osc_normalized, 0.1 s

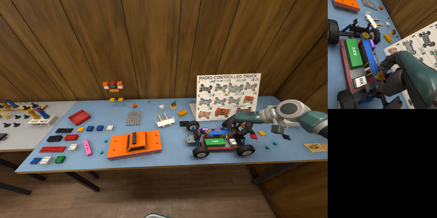R 545 -272 933, 2 2 -100, 51 86 3, 29, tips 15 25 124, 24 69 125, 6 68 125, -10 40 65, -22 40 56. Base. Camera 134 12 1392, 72 16 -67, 21 -98 0

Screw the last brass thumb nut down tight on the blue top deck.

[0.001, -0.001, 0.003, -0.004, 0.005, 0.304, 0.40, 0.000, 0.000, 0.000, 0.000, 0.000, 0.000, 0.000, 0.000, 0.000, 0.000, 0.000, 0.000, 0.000, 0.000, 0.000, 0.000, 0.000, 0.000]
